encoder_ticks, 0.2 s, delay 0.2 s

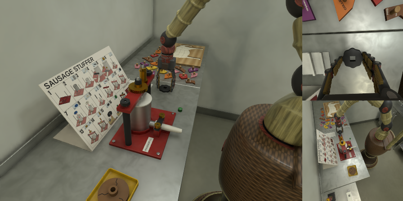R joints 17 28 34 80 0 38 -123, 616 -182 21, -1 0 -100, -96 -28 1, 70. Torso joints 261. Camera 185 618 560, 45 -68 -58, -83 -56 2
2245,2365,2431,2960,2047,2485,646,70,261

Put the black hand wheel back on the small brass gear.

2245,2362,2429,2961,2047,2489,646,60,261
